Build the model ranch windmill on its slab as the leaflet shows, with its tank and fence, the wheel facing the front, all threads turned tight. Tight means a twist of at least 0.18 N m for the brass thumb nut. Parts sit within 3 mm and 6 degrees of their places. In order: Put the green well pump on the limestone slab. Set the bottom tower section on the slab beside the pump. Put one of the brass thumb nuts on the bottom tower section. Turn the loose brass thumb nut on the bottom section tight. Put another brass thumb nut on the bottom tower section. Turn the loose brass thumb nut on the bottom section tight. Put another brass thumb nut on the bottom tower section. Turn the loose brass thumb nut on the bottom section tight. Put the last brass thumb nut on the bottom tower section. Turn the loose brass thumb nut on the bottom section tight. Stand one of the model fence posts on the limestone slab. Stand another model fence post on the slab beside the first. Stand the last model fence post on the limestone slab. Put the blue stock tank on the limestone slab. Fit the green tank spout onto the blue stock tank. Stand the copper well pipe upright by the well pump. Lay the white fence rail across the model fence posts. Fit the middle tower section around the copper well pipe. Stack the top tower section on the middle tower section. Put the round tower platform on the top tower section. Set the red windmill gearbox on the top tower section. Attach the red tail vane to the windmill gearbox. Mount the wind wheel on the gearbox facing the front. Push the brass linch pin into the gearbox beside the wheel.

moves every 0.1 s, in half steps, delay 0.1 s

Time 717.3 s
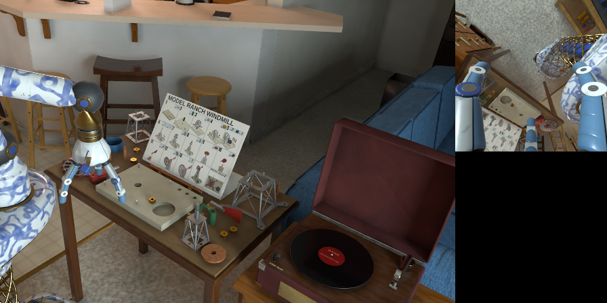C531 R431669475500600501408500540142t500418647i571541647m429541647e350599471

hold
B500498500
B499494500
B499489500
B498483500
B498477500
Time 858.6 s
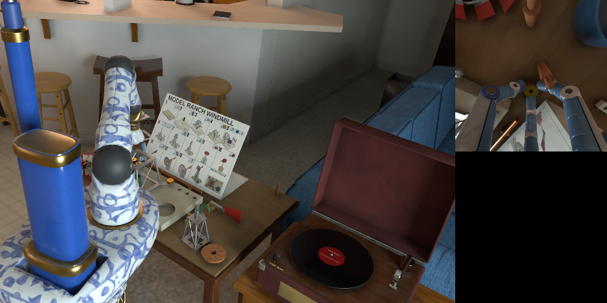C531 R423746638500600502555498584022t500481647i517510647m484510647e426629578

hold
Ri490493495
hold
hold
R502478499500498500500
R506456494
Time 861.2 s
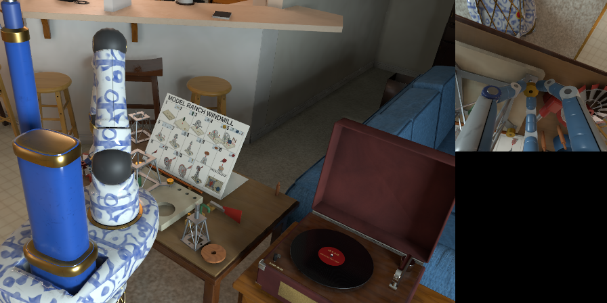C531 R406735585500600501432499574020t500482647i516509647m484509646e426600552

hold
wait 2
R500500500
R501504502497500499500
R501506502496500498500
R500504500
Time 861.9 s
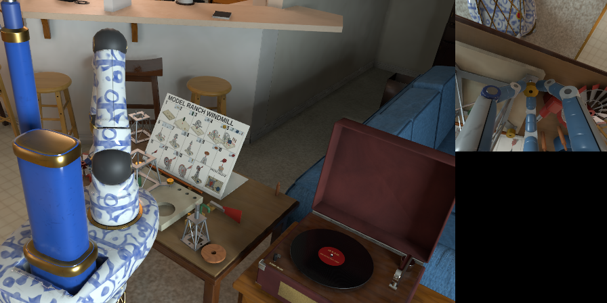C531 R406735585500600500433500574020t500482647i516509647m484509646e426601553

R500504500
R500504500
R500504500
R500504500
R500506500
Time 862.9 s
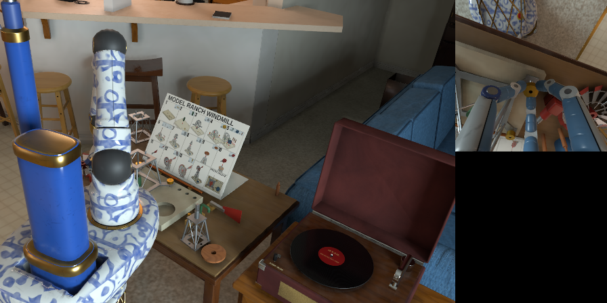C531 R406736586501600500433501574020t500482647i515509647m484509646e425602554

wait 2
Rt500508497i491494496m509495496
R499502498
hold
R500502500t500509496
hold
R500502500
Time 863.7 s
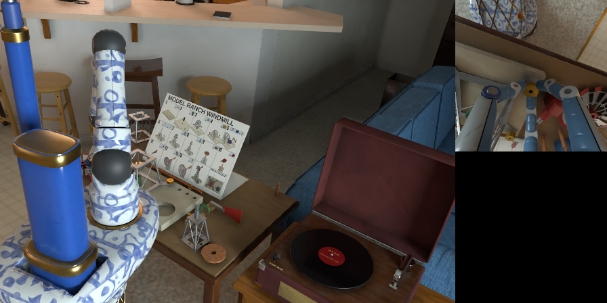C531 R406737585501600500433501574020t500482647i516509647m485509646e425602554

hold
R500502500
R500502500
R500502500
R500502500
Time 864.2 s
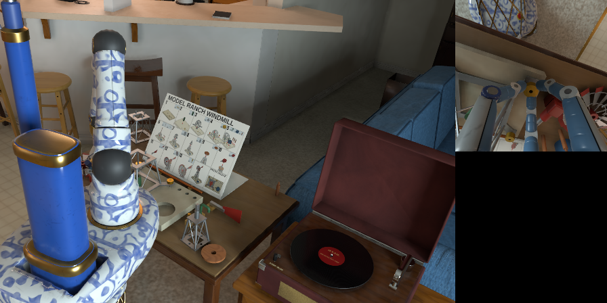C531 R406737585501600500433501574020t500482647i516509647m485510646e425602555

R500504500i490494495m508493495
hold
R501502502
R501502502
R500504500
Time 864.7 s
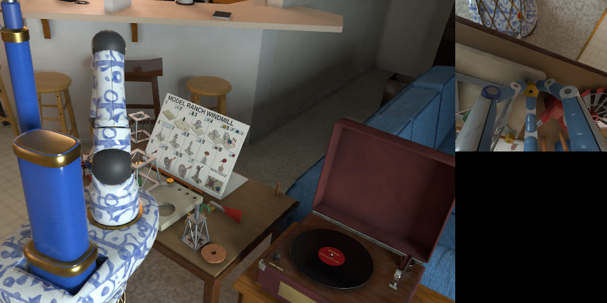C531 R406738585501600500433501574020t500482647i516509647m485509646e424603556

Rt500510496i488493494m509494495
R501502502t500511495i487493494m511493494
R501504502t500512495i486492493m512492494
hold
hold
R500502500
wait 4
R502500499
R500498500
Rt500511495i488492494m510493494
R499498503t500509497i491494496m508494496
R502496503t500509496
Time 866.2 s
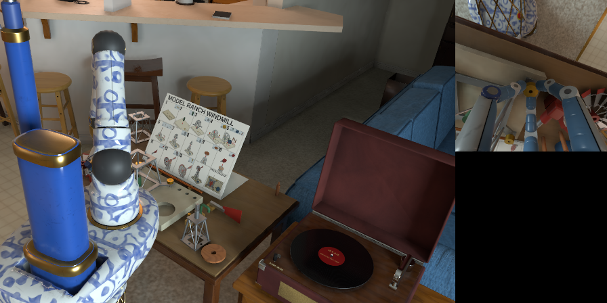C531 R406738585501600500433501574020t500482647i516508647m485509646e424603556

R502498503t500510496i490494495
R498500501t500511495i488493494m510493495
R497502499t500512494i486492493m511493494
R500504500t500513494i486492493
R500504500m512492493
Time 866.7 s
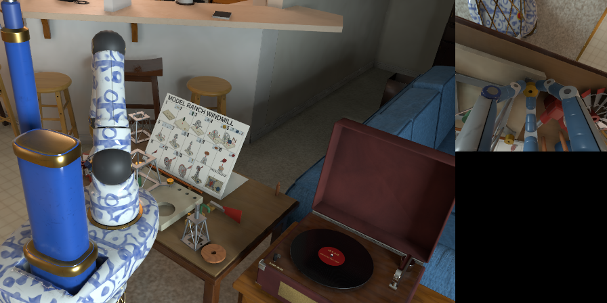C531 R406739585501600500433500574019t500482647i515508647m485509646e424603556

R500504500
hold
R503502501
R503500501
hold
R502498499
hold
R502500499
R502502499
R500504500
R500504500
R501504497
R501502497
R499500498
R497500499
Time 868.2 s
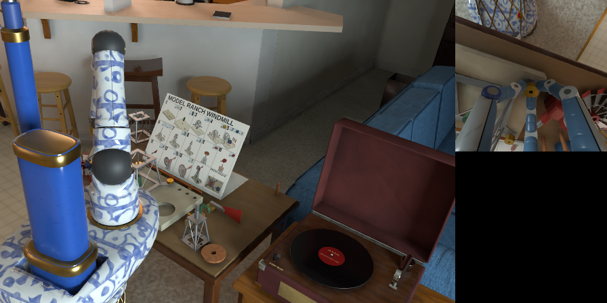C531 R406738585500600500433500574020t500483647i515509647m484509646e424603556

R497498499
R498496501
R497498499
R497502499
R500502500
R500504500
hold
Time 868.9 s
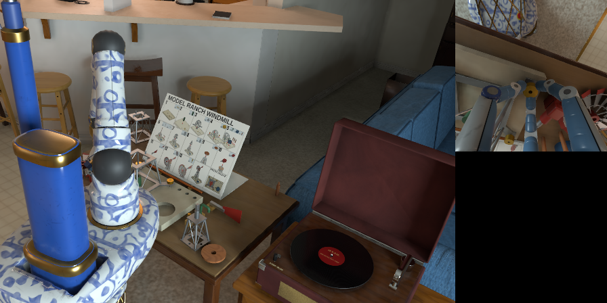C531 R406739585501600500433500574019t500482647i515509647m484509646e424603556

R498504501
R498502504
R499500506
R499498506
R499498503
R501498502
R501500502
R500502500i488491493m512493494
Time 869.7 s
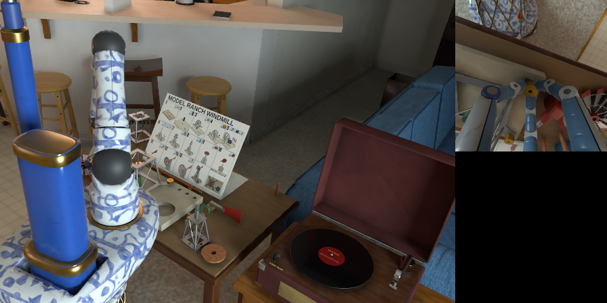C531 R406738585501600500433501574020t500482647i515508647m485508646e424603556

R500504500
R501504502
hold
R501500506
R504498502
R503500498
R502502499i486492493m510492495
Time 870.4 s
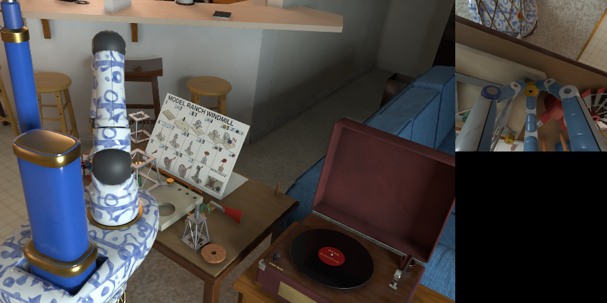C531 R406738585500600500433500574020t500482647i516508647m485509646e424603556

R502502499
R502504499
hold
R503502501
R506500501
hold
R506498499
R503498501i485491492m510490493
R500500500
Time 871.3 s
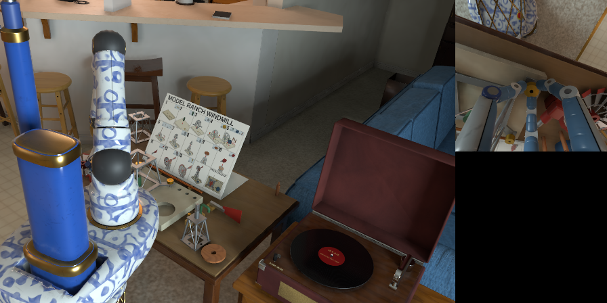C531 R406738585500600500433500574020t500483647i516509647m485510646e425603556

R500502500
hold
R502504499
R503504501
R504502500
hold
R503500498
R502500499
hold
R501502497
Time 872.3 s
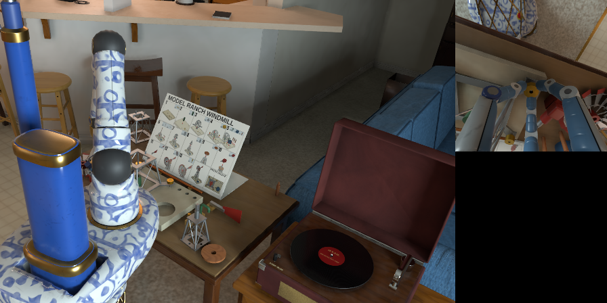C531 R406739585500600500433500574020t500483647i516509647m485509646e424603556

hold
R502504499
hold
R501500494
R501500497
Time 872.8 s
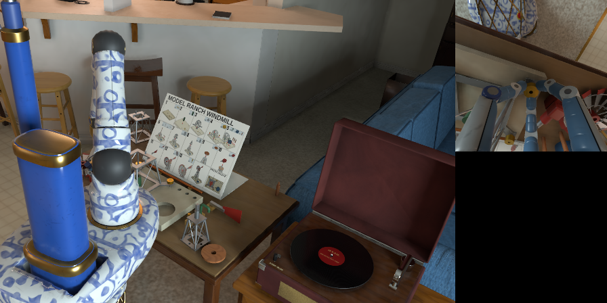C531 R406739585500600500433500574020t500483646i515509647m484510646e424603555

hold
R500502500
hold
R500504500
R502504499
R498500497i486492493m512491494
R497500499
hold
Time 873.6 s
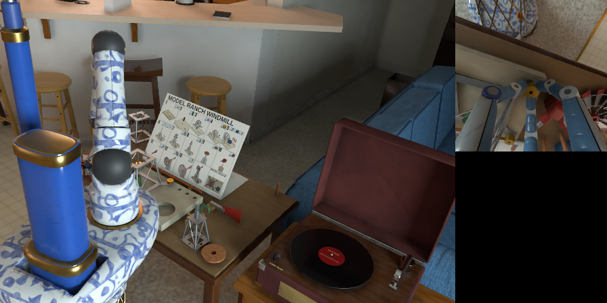C531 R406739585501600500433500574019t500483646i514509647m483509646e424603556

R499502498
R500504500
Ri488491494
R497504499
R494500499
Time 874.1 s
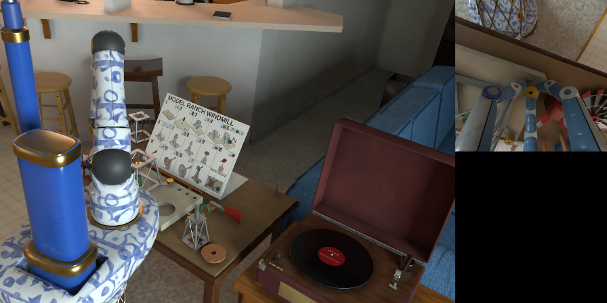C531 R406739585501600500433500574019t500483646i514509647m483509646e424603556

R496500500
R496500500m514493493
R497498502
R498500501
hold
R498502501
hold
R498504501
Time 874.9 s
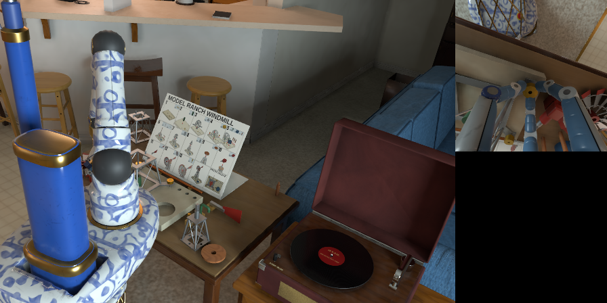C531 R406739585501600500433501574019t500482647i514509647m483508646e424603556

R497502502
R495500503i489491494m514494494
R498500504
R499500503
R501502502
hold
R499504503
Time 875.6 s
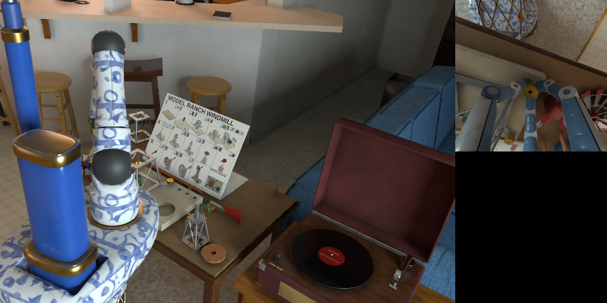C531 R406739585501600500433501574019t500482647i515508647m484508646e424603556

hold
R499500506
R499500503
hold
hold
